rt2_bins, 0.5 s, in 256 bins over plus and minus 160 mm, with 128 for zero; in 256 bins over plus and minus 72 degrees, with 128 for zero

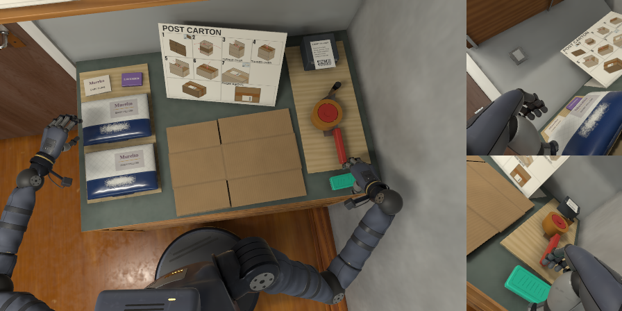R 154 -656 881, 0 0 -100, 98 -22 0, 71, tips 15 4 124, 21 90 125, 4 90 125, -12 91 122, -27 89 109. L 689 122 941, 44 -42 -79, -57 55 -61, 51, tips 15 -14 124, 21 -80 125, 4 -80 125, -12 -81 122, -27 -83 110. Base. Camera 158 -206 2034, 20 -10 -97, -42 -91 0

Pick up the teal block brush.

0 126 129 86 128 128 128 67 128 128 128 128 128 128 128 128 128 128 128 128 128 128 128 128 128 128 128 128 128 118 128 128 128 128 128 128 128 128 128 128 128 128 128 128 128 128 128 128
